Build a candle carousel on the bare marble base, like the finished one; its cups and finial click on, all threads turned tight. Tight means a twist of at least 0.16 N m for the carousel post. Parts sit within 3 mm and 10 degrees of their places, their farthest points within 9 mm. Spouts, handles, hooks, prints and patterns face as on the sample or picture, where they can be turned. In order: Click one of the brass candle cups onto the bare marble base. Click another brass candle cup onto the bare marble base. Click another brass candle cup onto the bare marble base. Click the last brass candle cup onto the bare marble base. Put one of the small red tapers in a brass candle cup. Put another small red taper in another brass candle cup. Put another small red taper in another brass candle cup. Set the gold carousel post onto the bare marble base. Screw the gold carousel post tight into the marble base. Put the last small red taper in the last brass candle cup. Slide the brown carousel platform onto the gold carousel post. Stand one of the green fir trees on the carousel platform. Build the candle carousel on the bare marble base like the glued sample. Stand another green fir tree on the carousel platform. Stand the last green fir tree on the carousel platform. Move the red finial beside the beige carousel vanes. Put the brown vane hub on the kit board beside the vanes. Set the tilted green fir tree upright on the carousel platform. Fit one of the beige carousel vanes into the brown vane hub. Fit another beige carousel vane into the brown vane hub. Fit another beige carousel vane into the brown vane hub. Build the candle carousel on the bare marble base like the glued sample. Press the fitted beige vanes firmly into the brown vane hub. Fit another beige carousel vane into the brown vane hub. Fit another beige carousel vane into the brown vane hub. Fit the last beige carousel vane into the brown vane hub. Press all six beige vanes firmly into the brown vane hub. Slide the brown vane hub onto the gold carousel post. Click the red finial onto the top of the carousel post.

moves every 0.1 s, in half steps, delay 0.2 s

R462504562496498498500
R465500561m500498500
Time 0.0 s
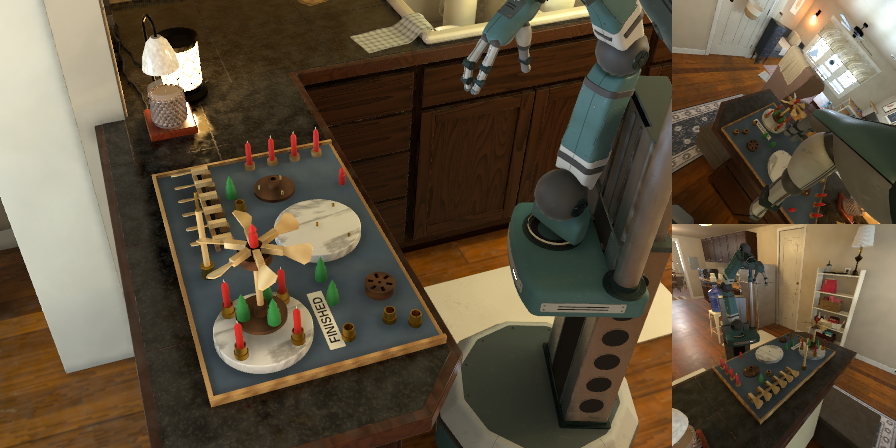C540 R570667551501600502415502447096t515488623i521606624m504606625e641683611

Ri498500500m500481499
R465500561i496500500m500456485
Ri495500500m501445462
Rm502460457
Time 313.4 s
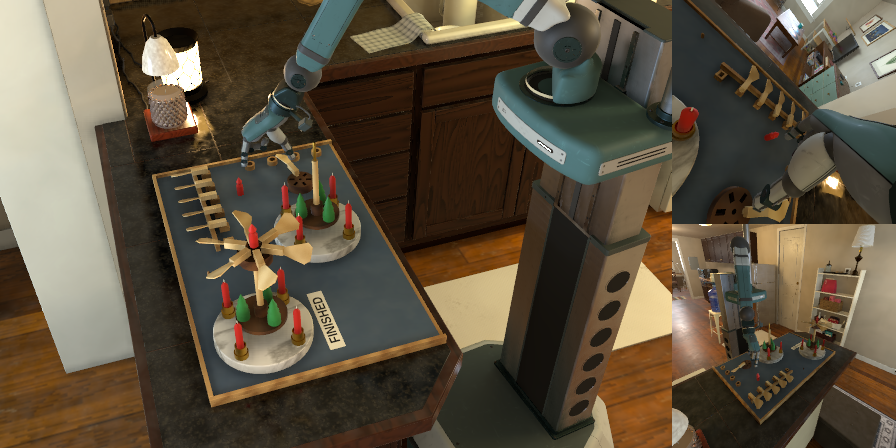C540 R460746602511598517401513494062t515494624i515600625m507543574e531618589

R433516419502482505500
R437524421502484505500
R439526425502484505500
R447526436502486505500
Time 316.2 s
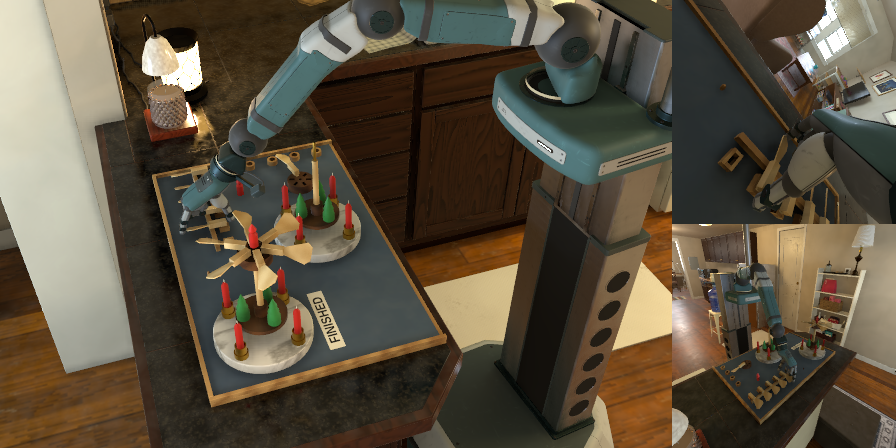C540 R430763569498598522405505468060t515496625i515598626m507543574e519646572

Rt500508501i500492501m500500499
Rt500514502i500486502m500500497
Rt500516501i500484501
Rt501517501i501483501m500500497
Rm500500497
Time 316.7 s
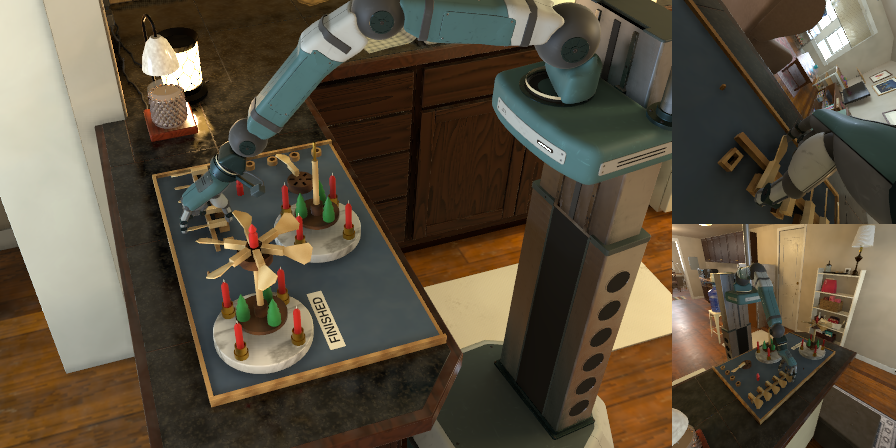C540 R430763569498598522405505468054t515499625i515594626m507543572e519646572

Rm500500497
Rm500500497
R500494500
R500486500i500484501m500500497
R502474501
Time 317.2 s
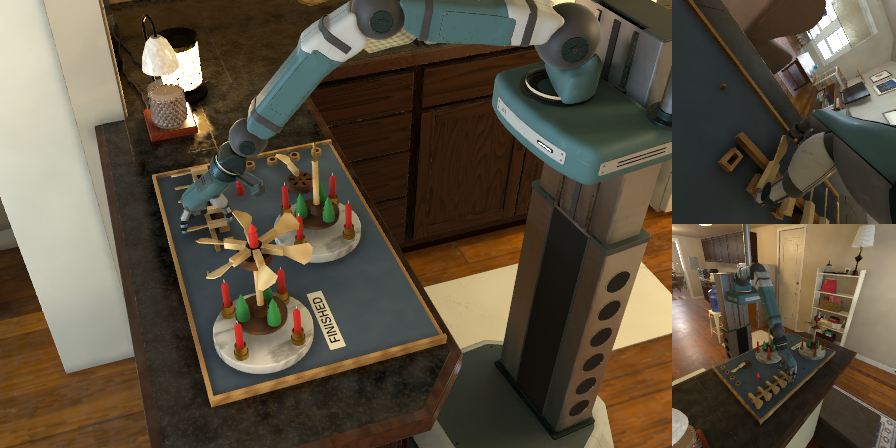C540 R430763569498598522405505468054t515499625i516594626m507543568e519646572

R506464505m500500497
R514462516500504500500
R525464530498506499500
R537466547498510499500m500501499
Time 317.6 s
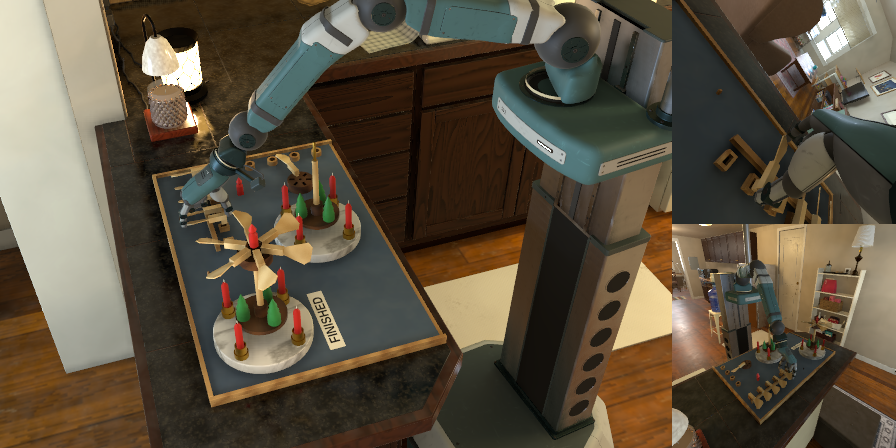C540 R431757569498598522405505468054t515499625i515594626m507543565e520642572

R548468560498512499500
R557472569498514499500
R562476573499516497500
R562488578499516497500
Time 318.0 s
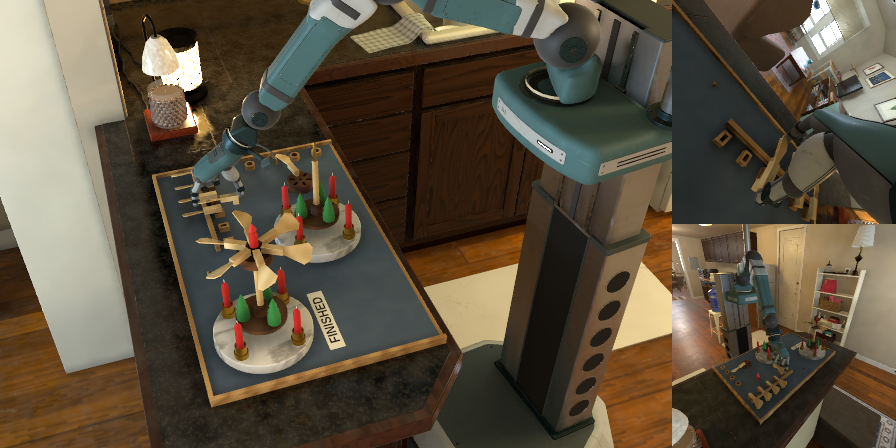C540 R438750578499598521403504475055t515499625i515594626m507544563e524630576

R561502580498518499500
R560514577498518499500
R556522571498518499500
R547522562498516499500
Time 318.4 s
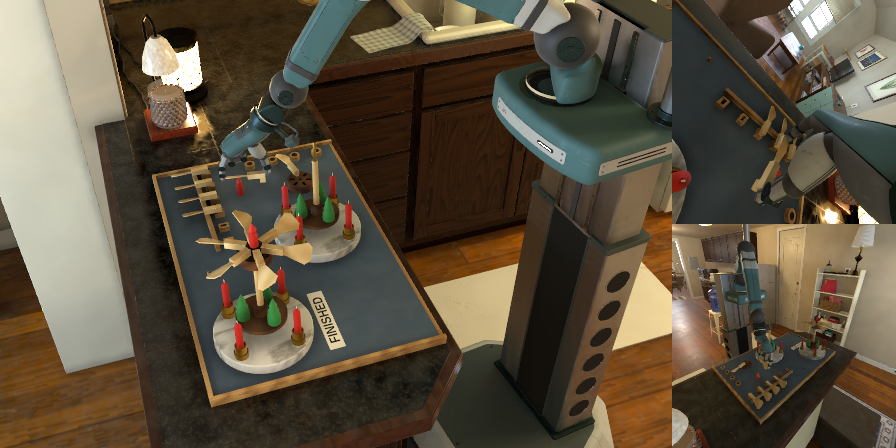C540 R452747593502598519401504487055t515499625i515594626m507544563e528621584

R539522551500512500500
R529522537500508500500
R518524522
R507518513501502498500
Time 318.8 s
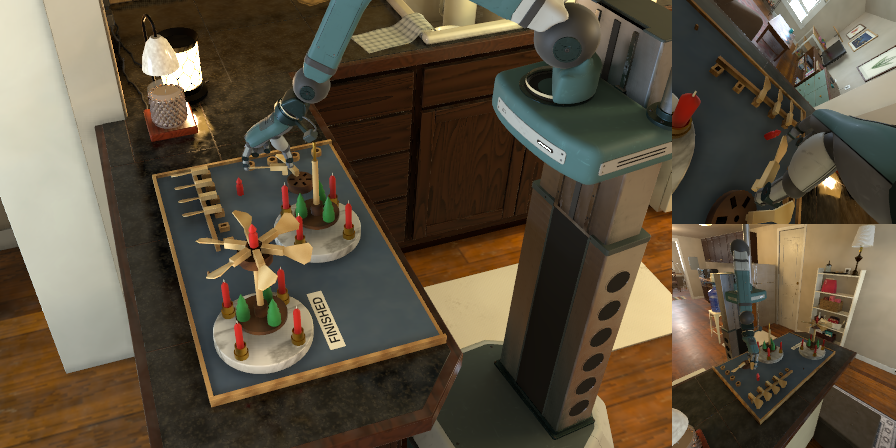C540 R462752606504598518400504498055t515499625i515594626m507544563e530621591

R504512506
Rt499516501i501484501m500501500
R500502500
hold
